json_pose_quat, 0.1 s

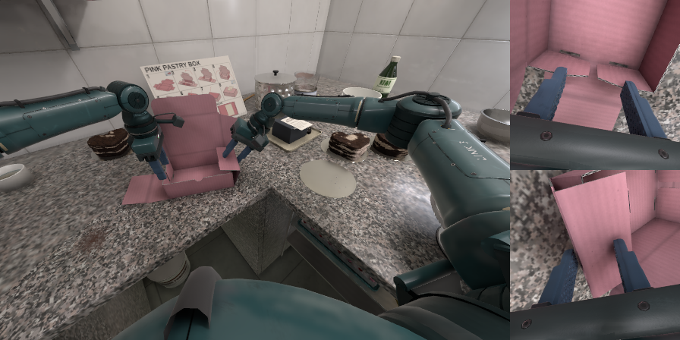R 561 -67 70, 12 61 -78, 0 79 61, 41. L 556 146 72, 0 -1 -100, -100 -1 0, 60. Base. Head -15 42. Camera 108 -22 412, 72 -19 -67, -26 -97 0
{"right": {"position": [0.561, -0.067, 0.070], "rotation": [0.055, 0.017, 0.944, 0.324], "gripper": 0.041}, "left": {"position": [0.556, 0.146, 0.072], "rotation": [0.001, 0.709, -0.705, 0.004], "gripper": 0.060}, "base": [0.000, 0.000, 0.000], "head": [-0.264, 0.734]}

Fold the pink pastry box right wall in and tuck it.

{"right": {"position": [0.565, -0.057, 0.068], "rotation": [0.097, 0.023, 0.957, 0.273]}, "left": {"position": [0.557, 0.147, 0.063], "rotation": [0.003, 0.709, -0.705, 0.000], "gripper": 0.061}, "head": [-0.266, 0.733]}
